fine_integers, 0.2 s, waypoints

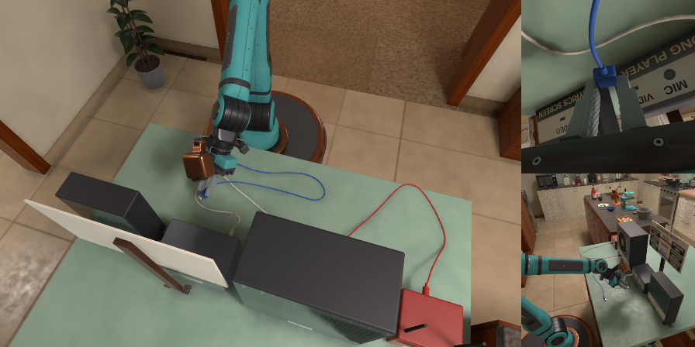R 550 24 75, 66 -19 -73, 37 92 10, 20. Camera 903 339 881, -47 -20 -86, -31 95 -4
55048,2357,7544,5022,23362,-602,1986

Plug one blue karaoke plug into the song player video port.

61056,2037,6544,78,23894,24,39
